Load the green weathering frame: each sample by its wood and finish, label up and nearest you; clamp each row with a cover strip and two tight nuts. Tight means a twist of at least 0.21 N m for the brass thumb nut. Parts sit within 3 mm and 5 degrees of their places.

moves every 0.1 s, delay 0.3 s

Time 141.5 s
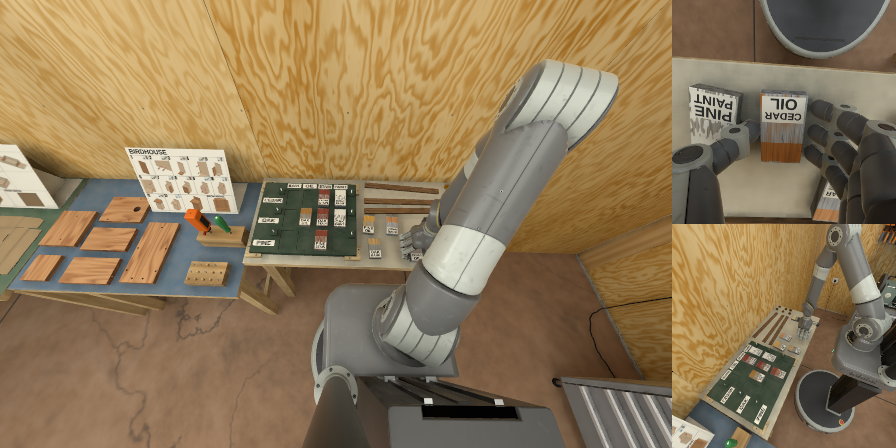C560 R583715342500600500400500503052t500461676i530536678m500536678r470536678e574549323

Rt500511497i500495499m500495499r500495499
Rt500521494i500490498m500490498r500490498
R500499500t500522493i500489497m500489497r500488497
R500496500i500487497m500488497r500487497
R500492500t500518495i500488497m500489497r500488497
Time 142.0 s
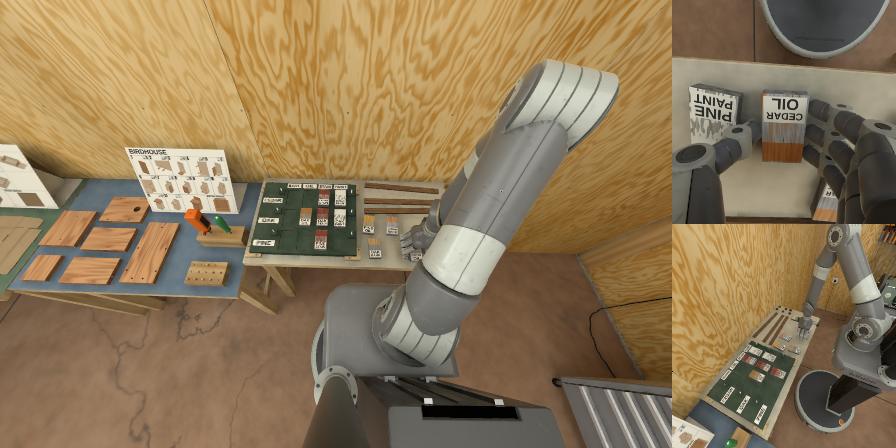C560 R583715342500600500400500503045t500465675i530534678m500534678r470534678e574549323

R500484500t500517496i500489498m500490498r500489498
R499475500t500516496i500490498m500491498
R492468504t500515496r500490498
R482467510t500515496i500491498m500492498r500491498
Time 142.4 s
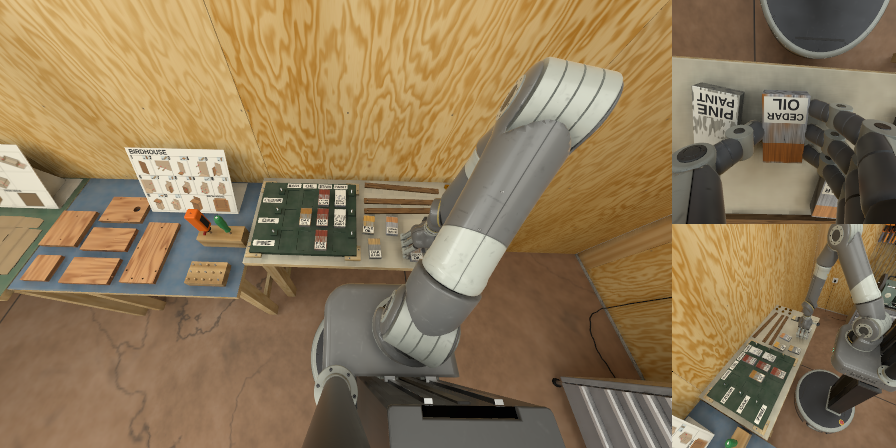C560 R583712342500600500400500503044t500466675i530533678m500533678r470533678e572546320

R470475518t500514496i500492498
R460486523t500514497m500493499r500492498
R456495526t500513497e467499511
R456499526
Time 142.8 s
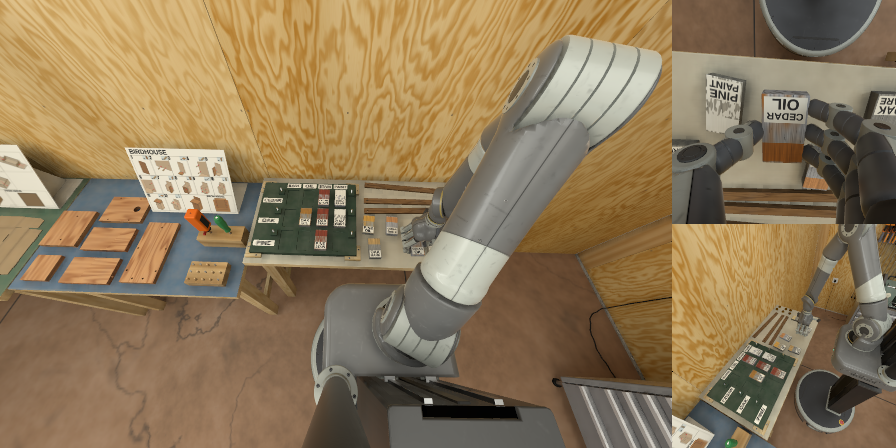C560 R576698347500600501400500503045t500465675i530533678m500533678r470533678e562537312

R456500525
R456500525t500513497i500493499
R455500526
R455500526t500512497
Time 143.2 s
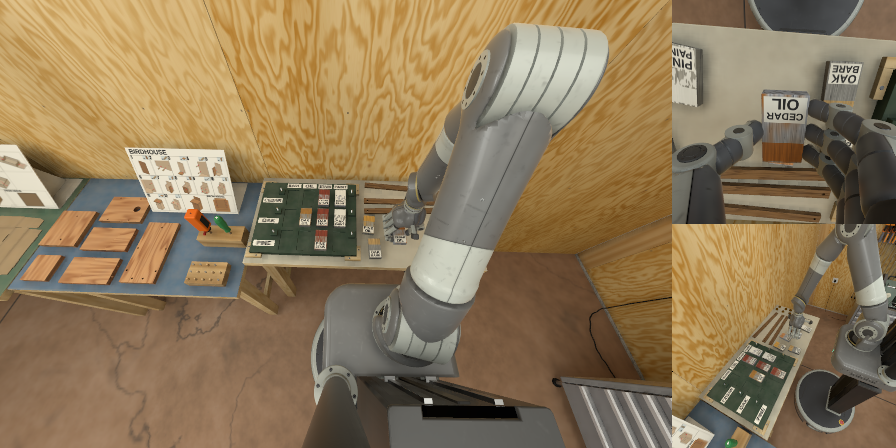C560 R559696357500600500400500503045t500465676i530533678m500533678r470533678e548538317

R456500525r500493498
R456499525500501500500
R456500525
R455500526
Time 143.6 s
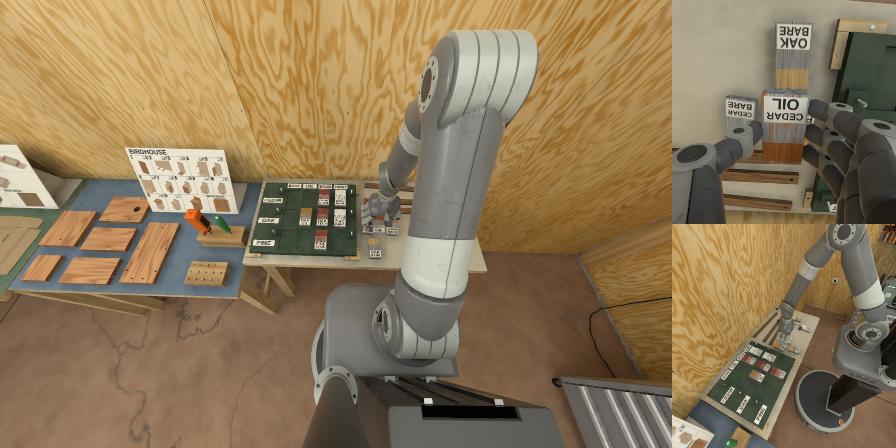C560 R537697370500600500400500503045t500465676i530533678m500533678r470533678e537541322

R456500526
R456499526501500501500e475513508
R456500525
R456500525
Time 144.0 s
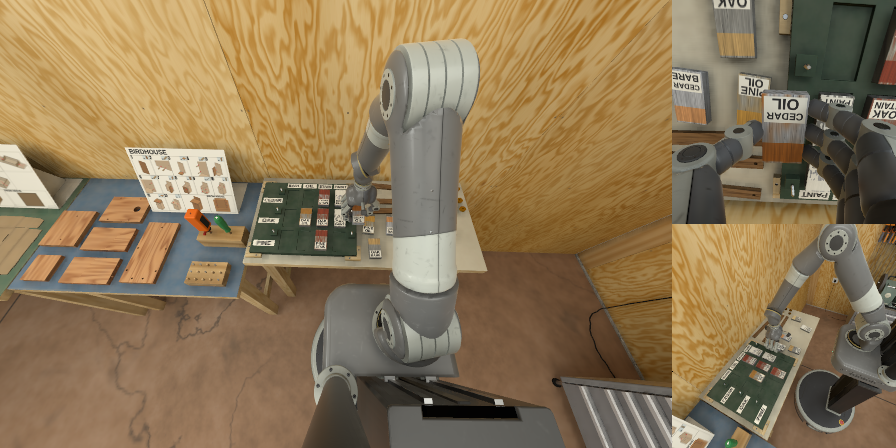C560 R520696380501600500400501504045t500465676i530533678m500533678r470533678e526546327

R456500526
R456500526
R455500525
R456500525
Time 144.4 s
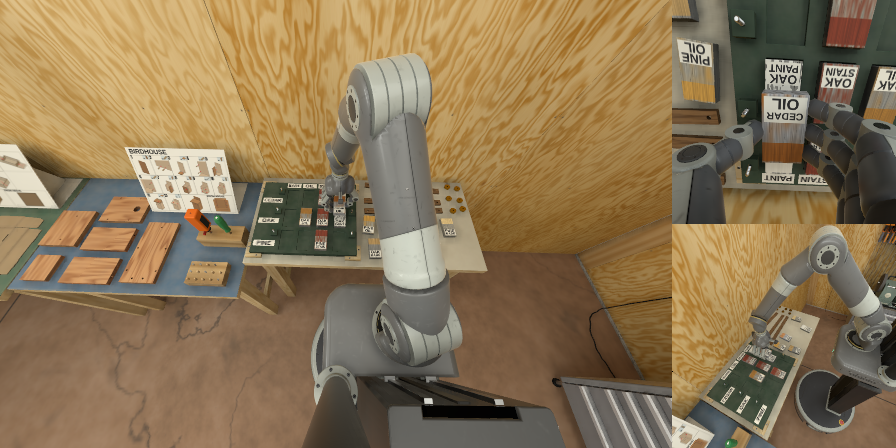C560 R501696392500600500400500504045t500465676i530533678m500533678r470533678e515552331

R458503525
R460508523
R470514517
R482518510
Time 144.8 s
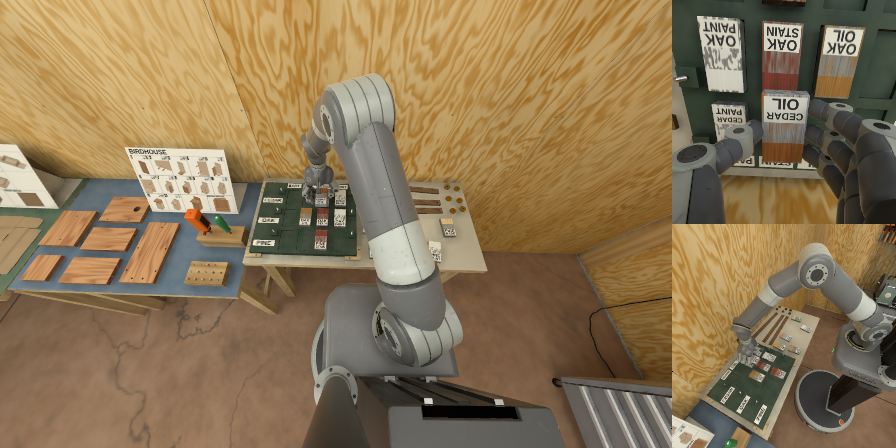C560 R481696403500600500400500504045t500465676i530533678m500533678r470533678e506562336

R493516505501501501500
R499511501
R500505500
hold
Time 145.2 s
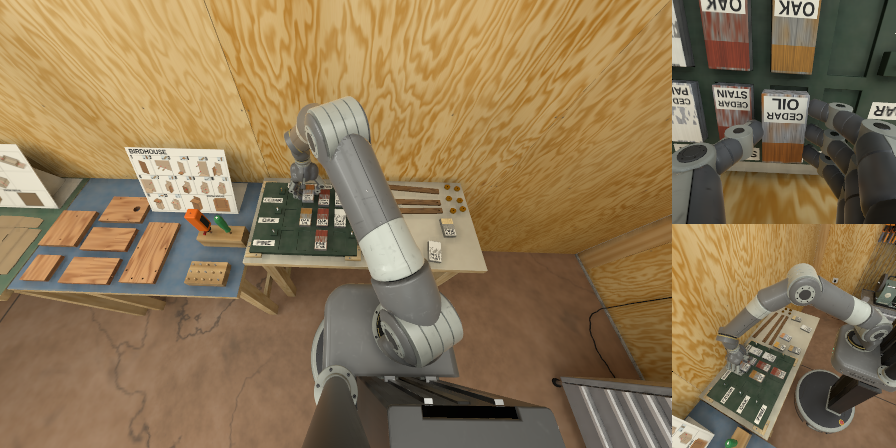C560 R470704410500600500400500505045t500465676i530533678m500533678r470533678e501572340

hold
R501500500
hold
hold
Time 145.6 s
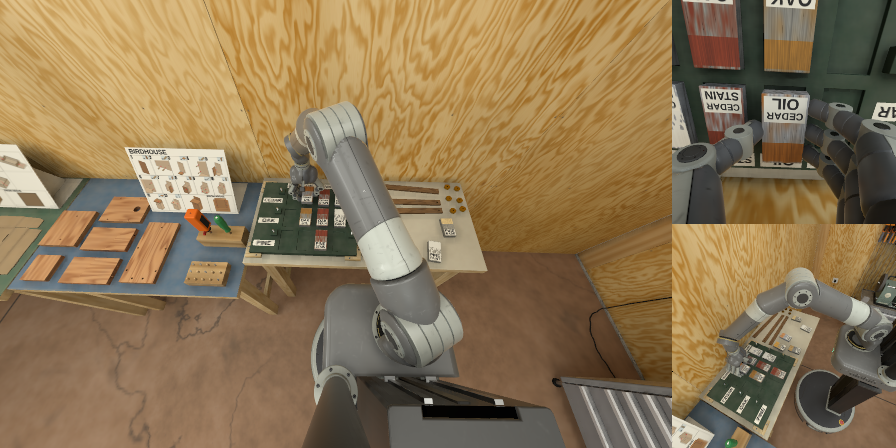C560 R469705410500600500400500505045t500465676i530533678m500533678r470533678e501573340

R500502500
R500504500
R500506500
R500506500
